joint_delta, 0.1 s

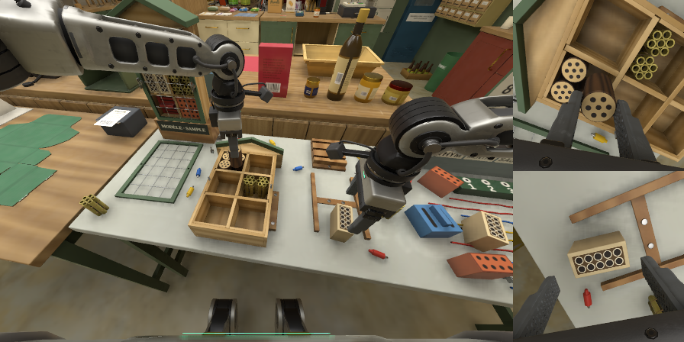R joints 113 61 -119 136 -88 77 -1, 306 -215 105, 0 0 -100, 95 -30 0, 88. L joints 108 19 -110 87 -72 77 -21, 469 59 139, 0 0 -100, -99 -10 0, 35. Torso joints 393. Base. Head 0 49. Camera 118 0 443, 66 0 -75, 0 -100 0

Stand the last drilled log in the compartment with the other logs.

L497501498499497497498492 B500500500 E500500
